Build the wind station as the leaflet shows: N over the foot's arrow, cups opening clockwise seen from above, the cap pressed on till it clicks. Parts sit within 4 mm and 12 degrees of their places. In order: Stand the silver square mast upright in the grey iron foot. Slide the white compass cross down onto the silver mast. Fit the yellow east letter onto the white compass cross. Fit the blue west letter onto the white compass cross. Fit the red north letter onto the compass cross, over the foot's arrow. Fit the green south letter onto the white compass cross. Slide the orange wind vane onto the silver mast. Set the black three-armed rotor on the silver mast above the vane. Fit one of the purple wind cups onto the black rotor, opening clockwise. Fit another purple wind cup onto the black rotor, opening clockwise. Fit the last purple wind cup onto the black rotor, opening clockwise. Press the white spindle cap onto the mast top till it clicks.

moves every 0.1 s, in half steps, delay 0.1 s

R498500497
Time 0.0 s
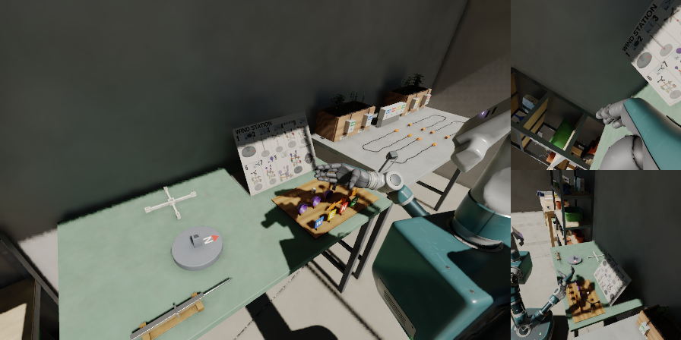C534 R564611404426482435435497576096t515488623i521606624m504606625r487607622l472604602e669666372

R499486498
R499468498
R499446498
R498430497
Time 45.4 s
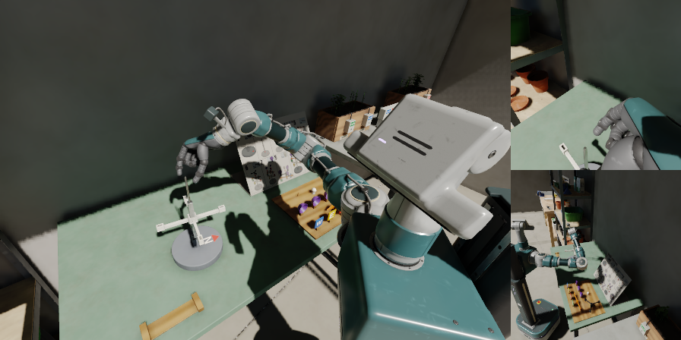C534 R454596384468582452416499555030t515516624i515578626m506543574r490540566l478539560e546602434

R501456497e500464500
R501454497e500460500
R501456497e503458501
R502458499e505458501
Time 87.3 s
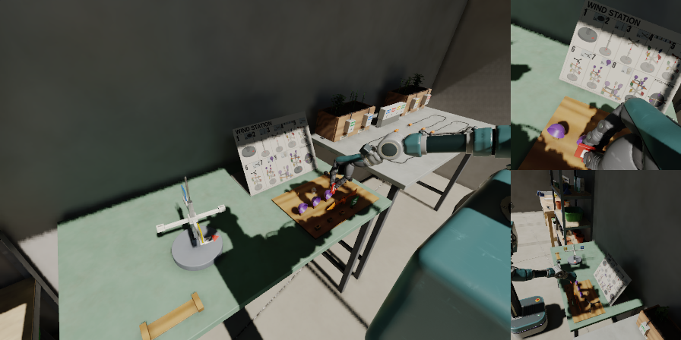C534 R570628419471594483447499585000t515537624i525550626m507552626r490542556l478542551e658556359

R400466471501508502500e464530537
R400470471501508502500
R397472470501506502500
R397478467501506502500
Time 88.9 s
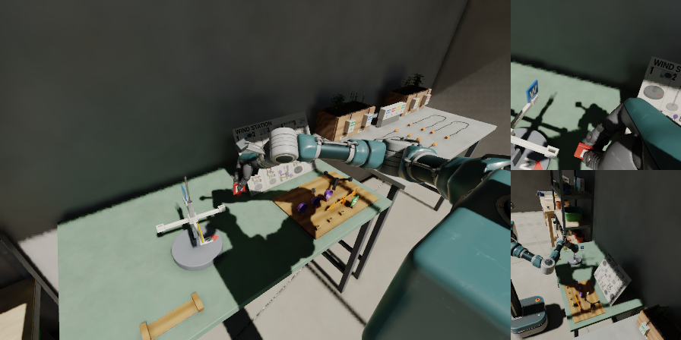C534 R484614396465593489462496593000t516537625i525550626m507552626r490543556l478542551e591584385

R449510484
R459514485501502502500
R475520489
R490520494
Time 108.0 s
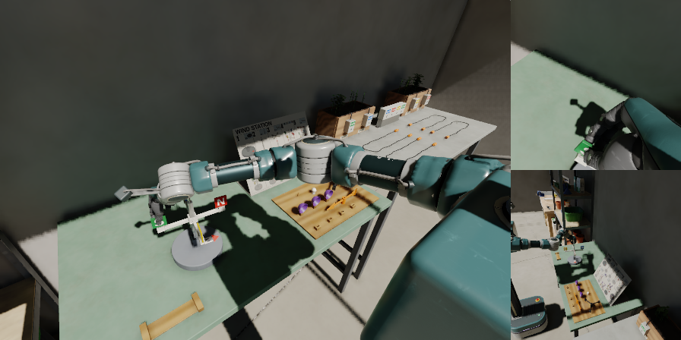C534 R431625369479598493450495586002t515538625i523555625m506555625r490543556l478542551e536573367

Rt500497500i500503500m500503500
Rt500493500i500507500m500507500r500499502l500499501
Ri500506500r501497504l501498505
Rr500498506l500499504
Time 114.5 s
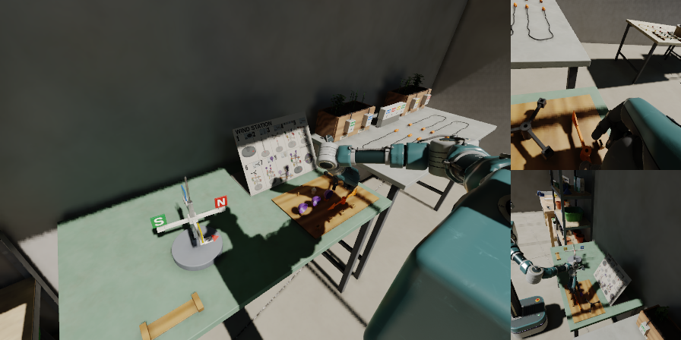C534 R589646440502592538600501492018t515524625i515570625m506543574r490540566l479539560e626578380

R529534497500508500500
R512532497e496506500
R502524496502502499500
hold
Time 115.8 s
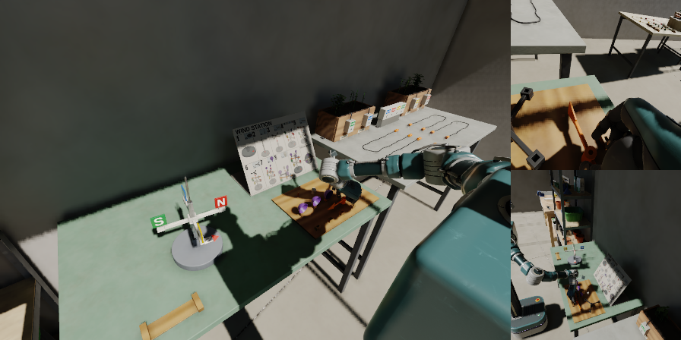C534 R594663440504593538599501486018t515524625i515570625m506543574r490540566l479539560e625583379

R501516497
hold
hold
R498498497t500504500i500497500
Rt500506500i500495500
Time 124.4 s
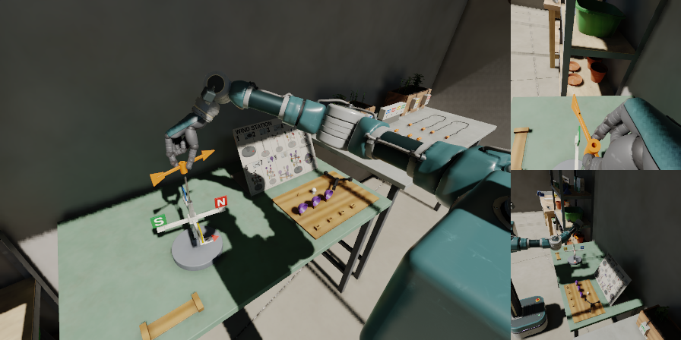C534 R452588381503592462400500491005t515534624i515562626m507545563r490543556l478542551e552560380

Rt501507498
hold
hold
hold
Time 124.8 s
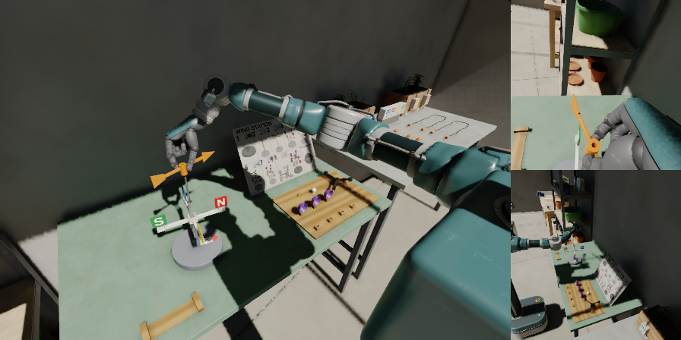C534 R452588382503592462400499491005t515534624i516562626m507545564r490542557l479541552e552560380

R502500496
hold
hold
hold
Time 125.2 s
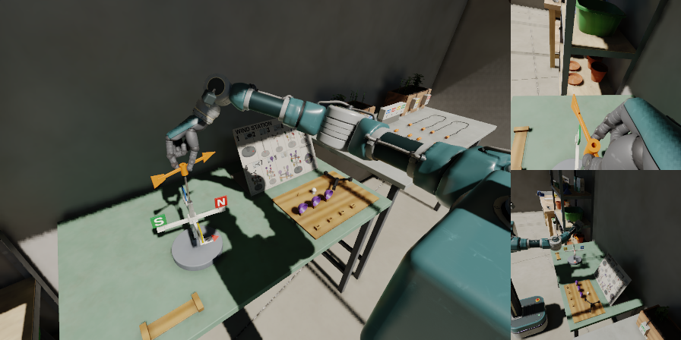C534 R453588382503592462400499491005t515534624i516562626m507545564r490542557l479541552e552560381

R500504496499500503500
R500510496500502504500
R501512497500504504500
R501510497
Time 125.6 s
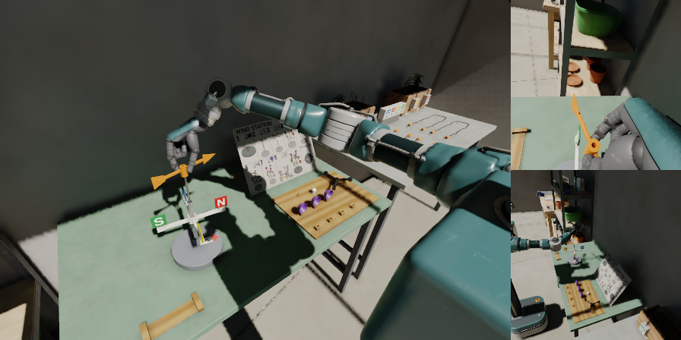C534 R452590381501592462400497492005t515534624i516562626m507545564r490542557l479541552e553561381

R501510497
R500510496
R500512496
R501514497
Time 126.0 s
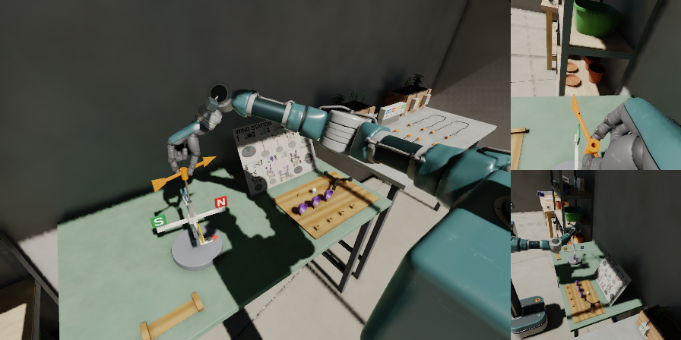C534 R452592381500592462400497493005t515534624i516562626m507545564r490542557l479541552e554563381

hold
R501502497
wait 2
R500512496
R500526496
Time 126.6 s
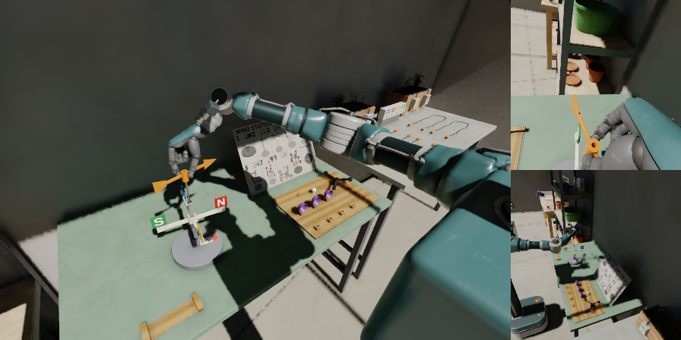C534 R452594382500592462400497493005t515534624i516562626m507545564r490542557l479541552e554564381

R500542496
R500550496500498500500
R501552497
R501550497
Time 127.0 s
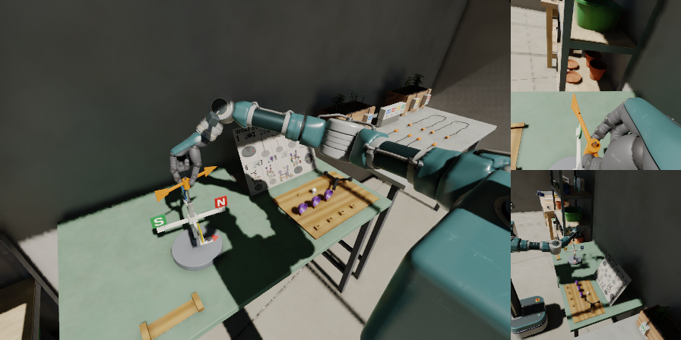C534 R452602381500592462400497493005t515534624i516562626m507545564r490542557l479541552e554568381

R501544497e497516495
R500536496
R501526497
R500520496t501505499i501494499m500500501
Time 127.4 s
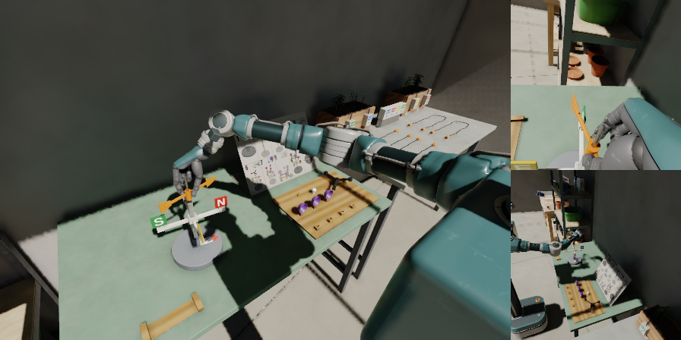C534 R452612382500592462400497492005t515534624i516562626m507545564r490542557l479541552e554573379

R501510497t500502500i500498500m500500501
Rt500499500i500501500m500500499
Rt500499500m500500499
Rt500498500i500502500
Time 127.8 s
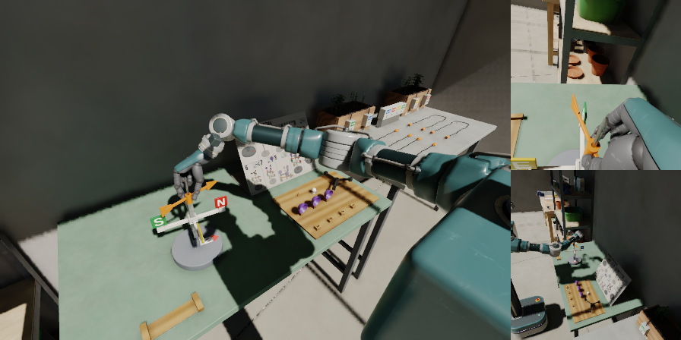C534 R452614382500592462400497492007t515532625i516563626m507545564r490542557l479541552e554574379

Rt500498500i500502500
Rt500494500i500505500m500500502r500500501l500500501
R500498496t500494500m500499505r500500503
Rm500500506r500499504l500498505
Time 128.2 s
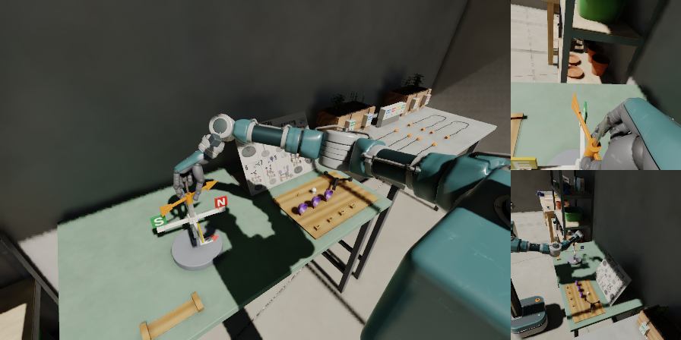C534 R452614382500592462400497492014t515527625i516568626m507544566r490542559l478541553e554574379

Ri499501500m499500506r500499504
Rm499500505r500500503l500500503
Rm500499504r500500502l500500503
Rm500500502r500500502
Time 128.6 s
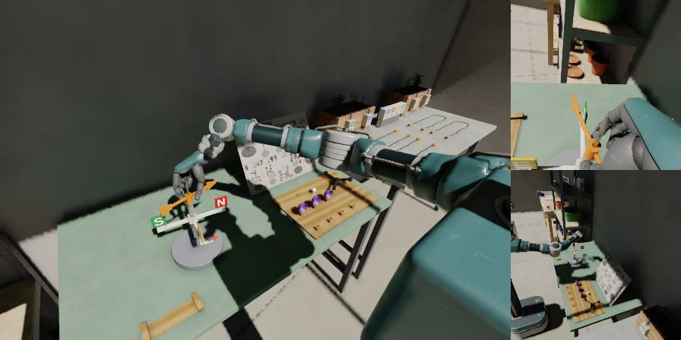C534 R452614382500592462400497492016t515525625i515569626m506544572r490541563l478540557e554574379

Rm500500501r500500502
Rm500500501r500500502l501500501
Rr500499501
Rr500499501
Rr500499501
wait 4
R501498497
R499486503
R500472507
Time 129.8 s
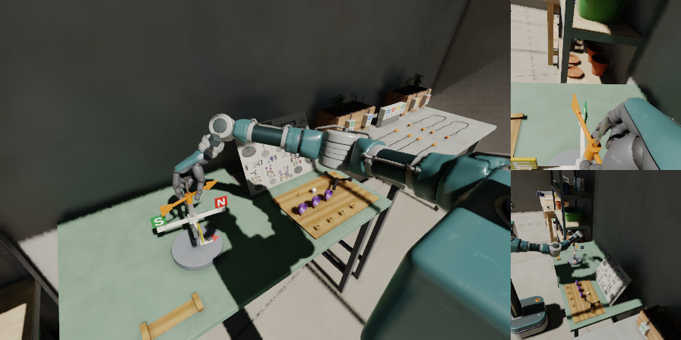C534 R452614382500592462400497492016t515525625i515569626m506543574r490540566l479539559e554574379

R499466510
R500470507
R500480504
hold
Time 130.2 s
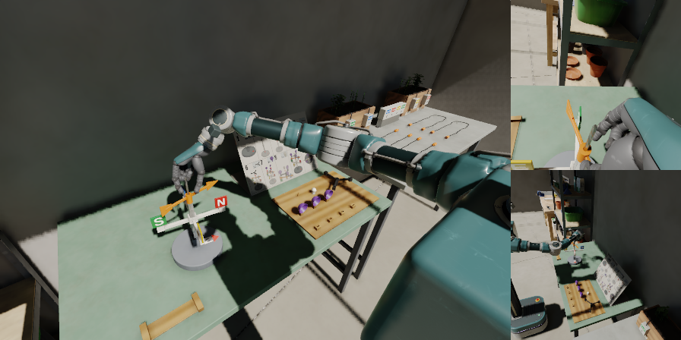C534 R452608384500592462400497492016t515525625i515569626m506543574r490540566l479539559e553571380

hold
hold
R500488507t500498500i500501500
R502478520
R518478531500504500500
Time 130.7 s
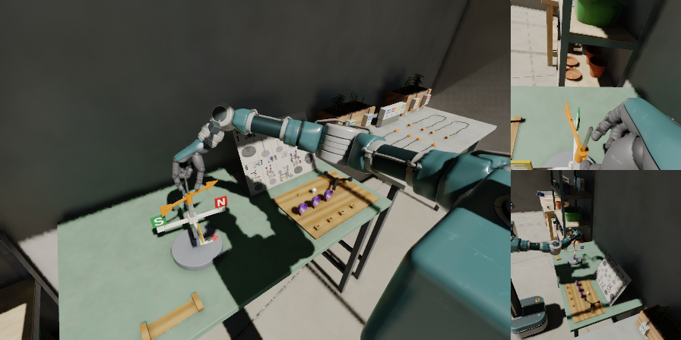C534 R452606385500592462400497492016t515525625i515569626m506543574r490540566l479539559e553570379

R538490538500510500500i500500499
R564502546502514499500
R579510549502518499500e585510531
R589516550500522500500e599510530
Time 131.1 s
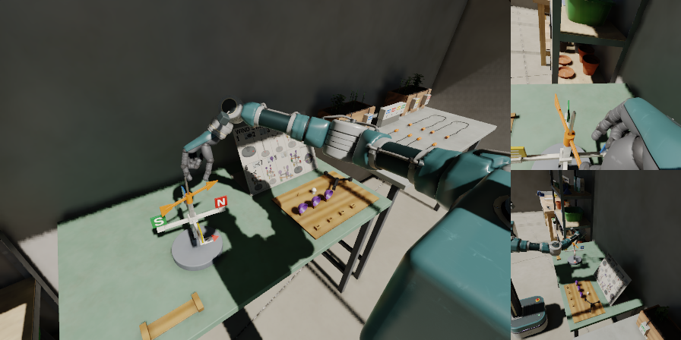C534 R462604395497593462400497500018t515524625i515569625m506544574r490540566l479539559e565570385

R594522550500524500500
R596524550500524500500
R596524550500526500500
R596524550502528499500
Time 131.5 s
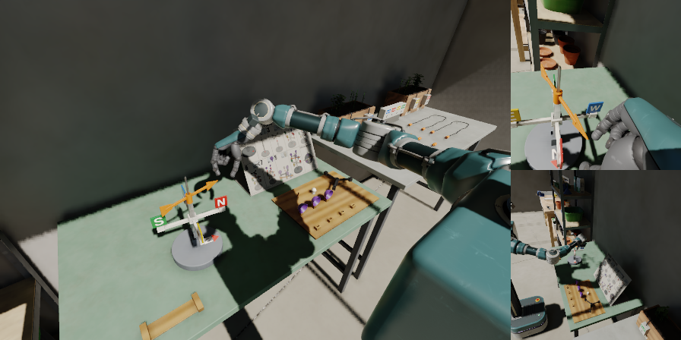C534 R481609407490593463402497517018t515524625i515569625m506544574r490540566l479539559e588573389

R597526547501528497500e593506497
R596528546501528497500e590502491
R596528546500530500500e586498489
R597530547500532500500
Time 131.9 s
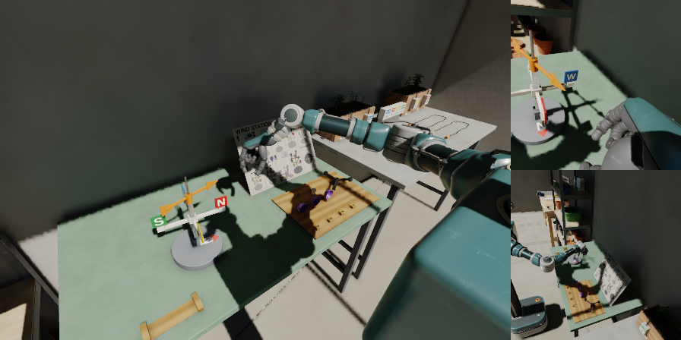C534 R499614416485593466406497535018t515524625i515569625m506544574r490540566l479539559e603574388

R597528547501532497500
R596528546501530497500
R596528546502532499500
R596530546502532499500
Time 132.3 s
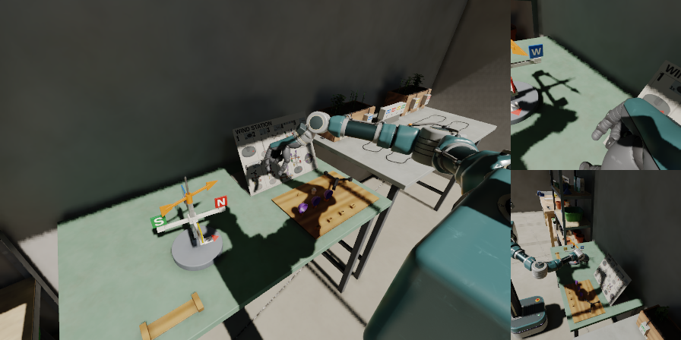C534 R520620427478593471417498556018t515524625i515569625m506544574r490540566l479539559e620573384

R596528546500532500500
R596530546500532500500e550488478
R596530546501532497500
R595530544501532497500
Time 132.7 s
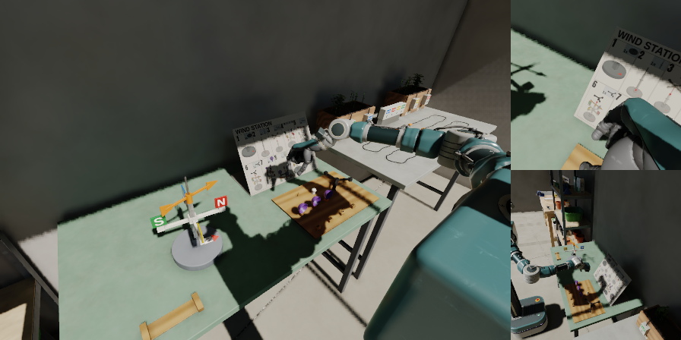C534 R543628439471593478434498575018t515524625i515569625m506544574r490540566l479539559e635571377

R595532544502532499500
R596532546502530499500
R595532544499530498500
R593532545499528498500
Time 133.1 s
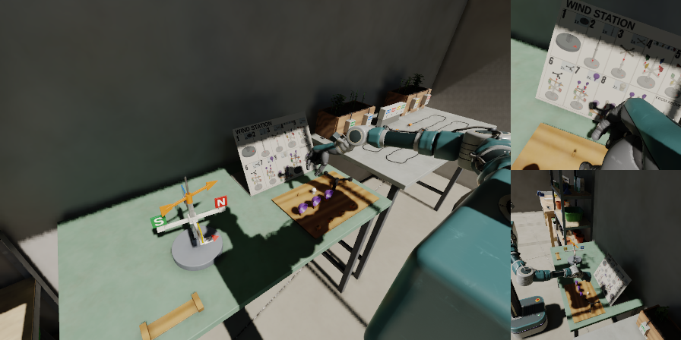C534 R563635450468593485453498588018t515524625i515569625m506544574r490540566l479539559e641570373

R593532545502528499500
R592534543502528499500
R590534543502526499500
R584534541501522497500e490512503
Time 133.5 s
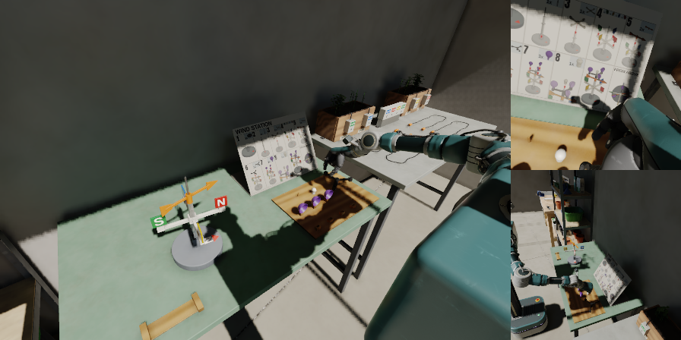C534 R580641459465593490470499595018t515524625i515569625m506544574r490540566l479539559e643571372

R578532538499520498500
R567528535500518500500
R560530527502514499500
R546528524502512499500
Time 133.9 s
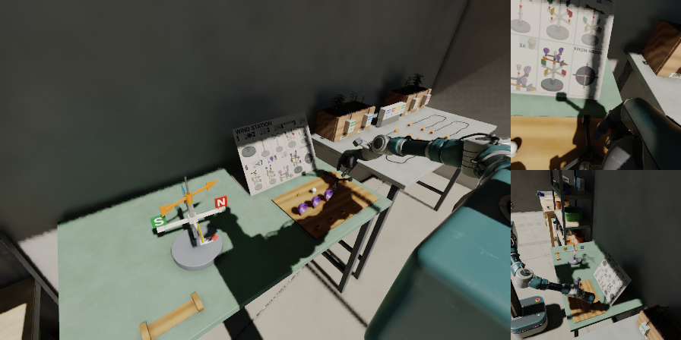C534 R597648468465593495484499599018t515524625i515569625m506544574r490540566l479539559e641574373

R532528519502510499500
R507526508500506500500
R490520499
R487510494
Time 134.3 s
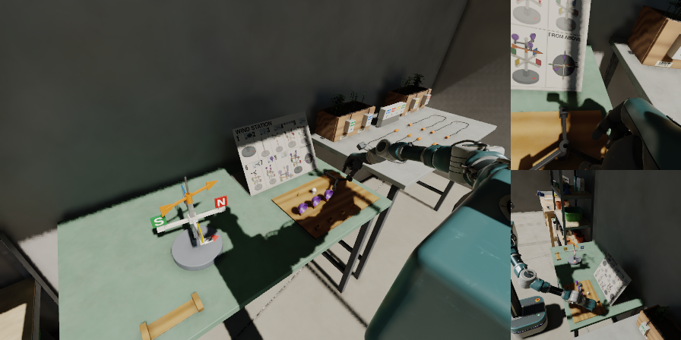C534 R604656473464593498491499600018t515524625i515569625m506544574r490540566l479539559e636580374

R493502495
R498498497
hold
R497498495
R487508494
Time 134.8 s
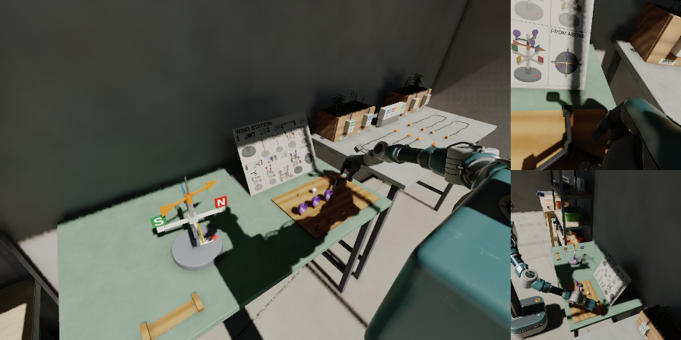C534 R603657473465594498491499600018t515524625i515569625m506544574r490540566l479539559e635581374

R477518493
R470524492
R473524493
R477520493
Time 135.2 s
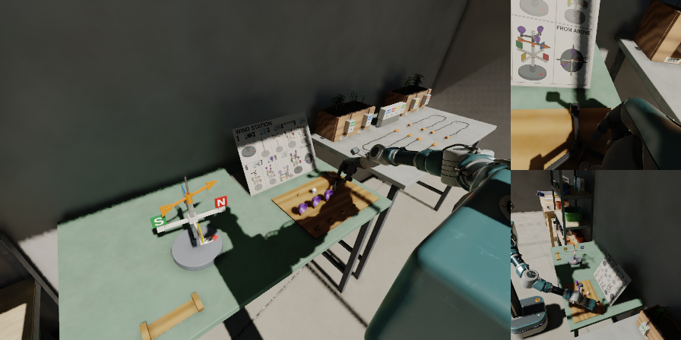C534 R599660472465594498491499600018t515524625i515569625m506544574r490540566l479539559e633583375

R483512494
R488504495
R495498496501502497500
hold
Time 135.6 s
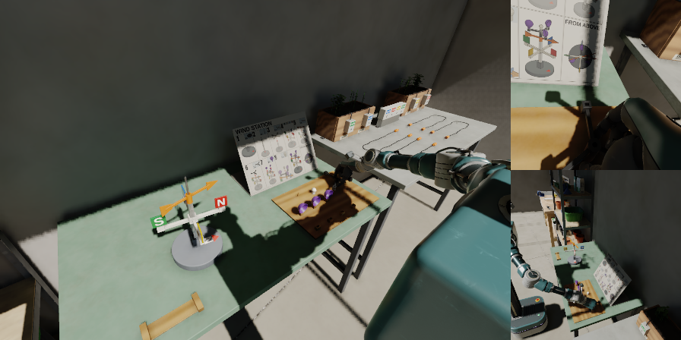C534 R595664472465594498492499600018t515524625i515569625m506544574r490540566l479539559e631585375

R500496496500500500500t500504499i500498500
Rt500506499i500496500
Rt500506500
Ri500496500
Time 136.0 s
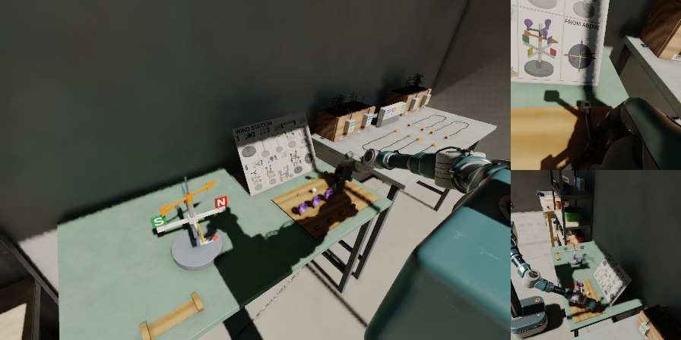C534 R595664472465594498492499600015t515526624i515568625m506544574r490540566l479539559e631585375

Rt500503500i500496500
Rt500504500i500496500
Rt500504500i500496500
Rt500504500i500496500
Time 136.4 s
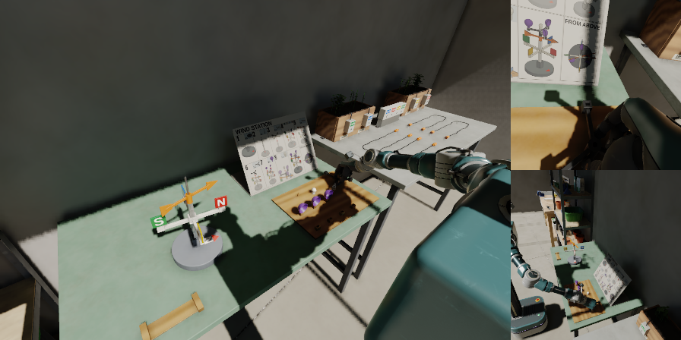C534 R595664472465594498492499600008t515531624i515563625m506543574r490540566l479539559e631585375

Rt500499500i500495500
Rt500503499i500497499
Rt500508498i501493498m500500498r500500498l500500498
Rt501514496i502490496m500500497r500500497
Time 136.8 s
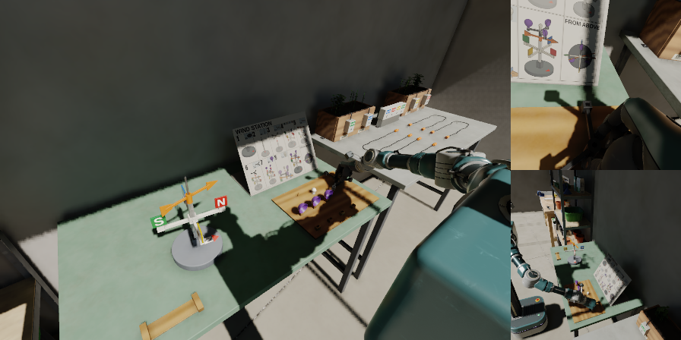C534 R595664472465594498492499600006t515531625i515561626m506544574r490540566l479539559e631585375

Rt501514496i502489496l501500497
R498490497t502514496i502488496m500500497r500500497
R500482496t501509498i501492498m500500497r500500497l501501497
R500472496t501507498i501495498m500500497
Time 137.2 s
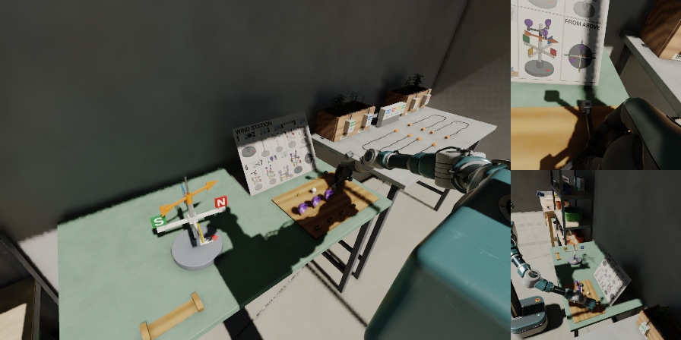C534 R595664472465594498492499600004t515534624i516560625m507544571r490540563l479539557e631584375

R498466497m500500497r500500497l500500498
R498460497i501494498m500500497r500501498l500500498
R498458497m500500497
R500462496e509476504
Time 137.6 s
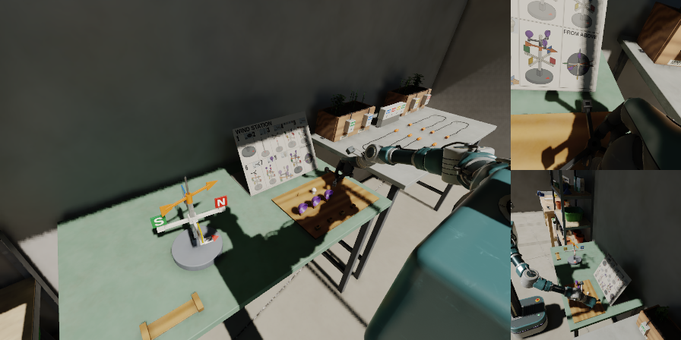C534 R595658472465594498492499600004t515534624i516561625m507544567r490540560l479540554e634580375

R500468496t501506498r499501499l500501499
R500480496
R497492495
hold
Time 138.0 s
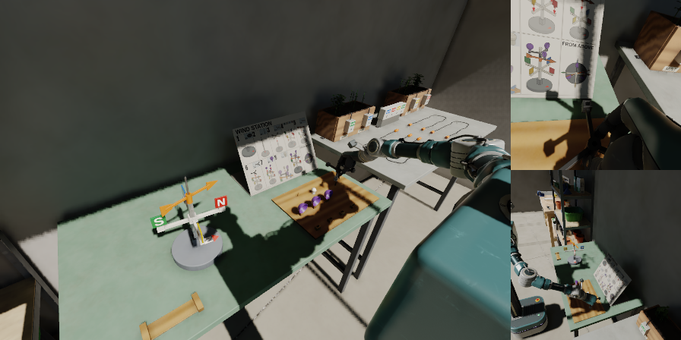C534 R595652472465594498492499600004t515534624i516561625m507544566r490541558l479541553e637576375

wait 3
R498496497
R496494498
hold
hold
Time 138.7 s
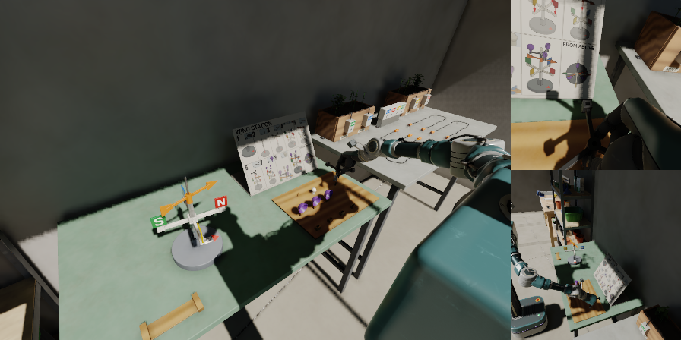C534 R595651472465594498492499600004t515534624i516561625m507544566r490541558l479541552e637576375

hold
R492482491
R484468484
R470460476502502499500
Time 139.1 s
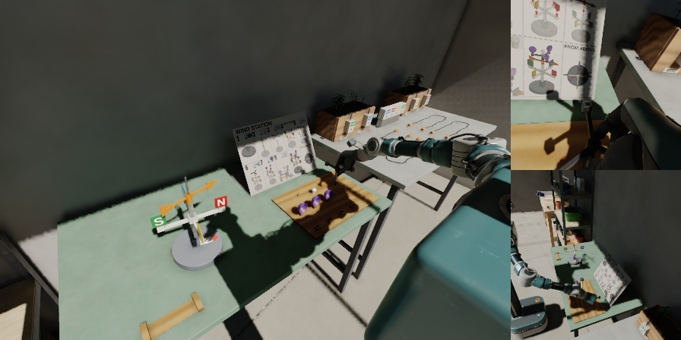C534 R594649471465594498492499600004t515534624i516561625m507544566r490541558l479541552e637575375

R453458467
R439456459
R429454454t501507498i501492498m500501499r500501499
R420452447500502500500t501509498i501490498m500501498
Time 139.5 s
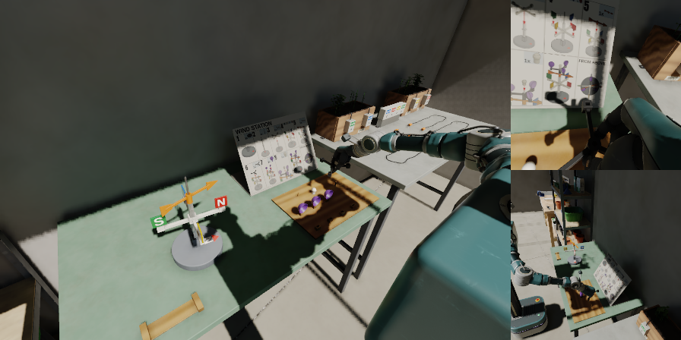C534 R581640463465594499492499600004t515534624i516561625m507544565r490542558l479541552e642568373

R417452444t501510497i501489497r500501498l500501499
R414452444498502501500t502512497i502488496
R414454444498502501500t502514496i502487495m500500499
R414454444501502502500i502486495l500500499
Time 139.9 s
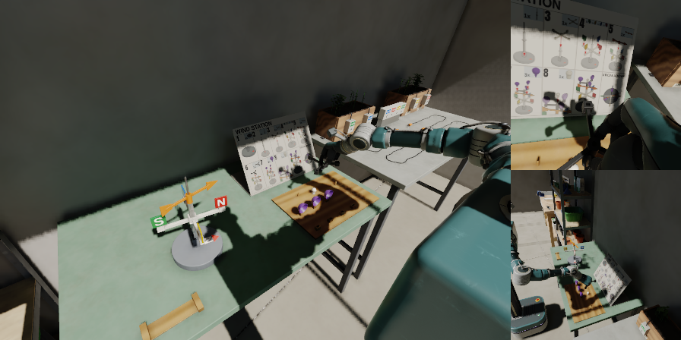C534 R564630452465594498494499600004t516534624i516560625m507545564r490543557l478542551e643566373

R413454442501502502500t501515495r500501499
R413456442e475502517
R411458443498502501500e465502523
R411458443e460500526
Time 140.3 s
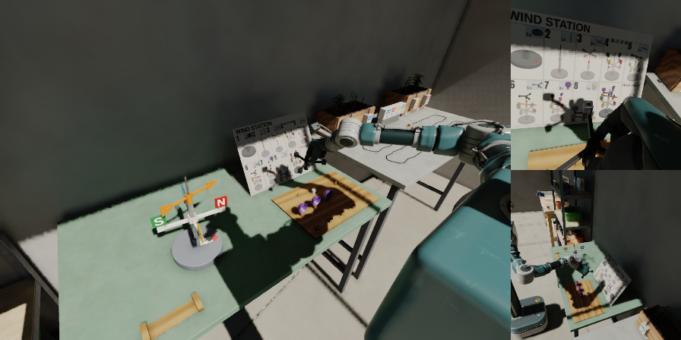C534 R546621440464593499495499600004t516534624i516560625m507545563r490543556l478542551e637567377

R413458442500502500500t501510497i502491497e455504526
R413458442t501508498i501492498
R413458442500502500500t501506498i501494498r500500501l501500501
R411460443m500500501r500499501
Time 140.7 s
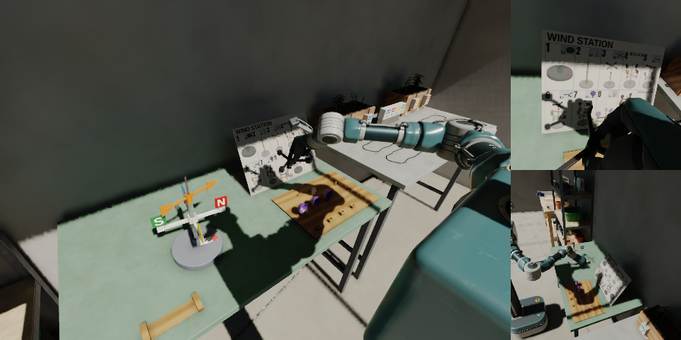C534 R529613430464593500496499600004t516534624i516561625m507545563r490543556l478542551e630567381

R411460443t500506498m500500502
R413460442500502500500r500499501l500499501e422500525
R412460440e418496522
R412460440501502502500e413498518
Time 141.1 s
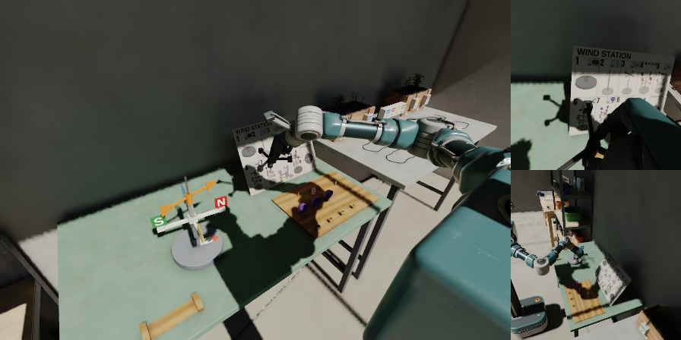C534 R511605418464593500498499600005t515533624i516561625m507545565r490542557l478541552e614569387

R411462443e409496514
R411464443e408492510
R412464440500502500500e403490504
R412464440e401490497
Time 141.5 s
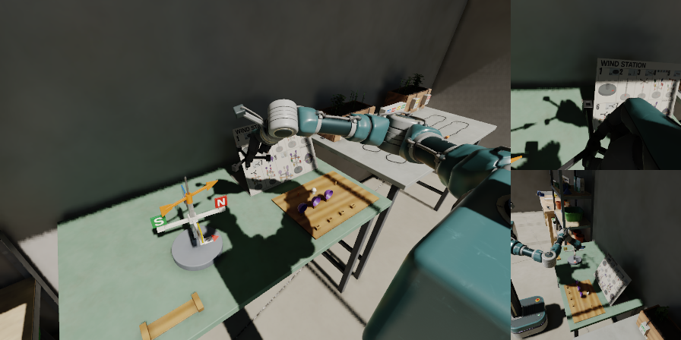C534 R490597405463593500499499600005t515533624i516561625m507545565r490542558l478541552e589567390

R412464440501502502500e400486491
R413466442e401482486
R416470443500502500500e406478481
R420472447
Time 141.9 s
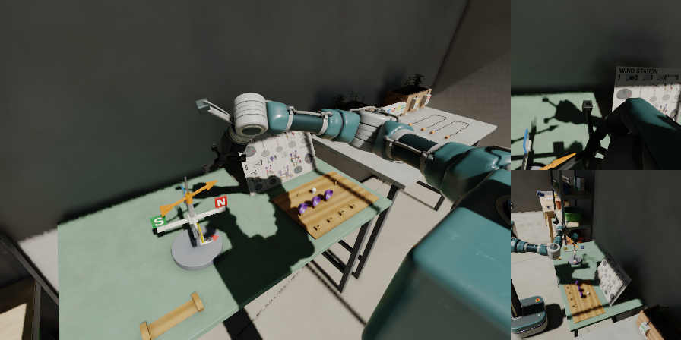C534 R474590395463593501500499600005t515533624i516561625m507545565r490542558l478541552e573564388

R427474450
R435480457501502502500
R443484462
R453492467
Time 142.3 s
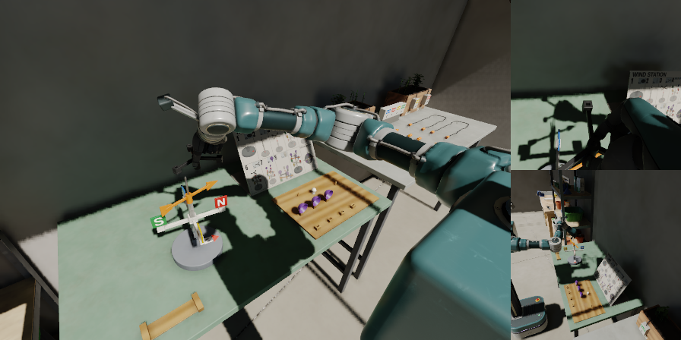C534 R459586385463593501502499600005t515533624i516561625m507545565r490542558l478541552e556561383

R461500472
R476512482
R489518490e495504496
R500514496
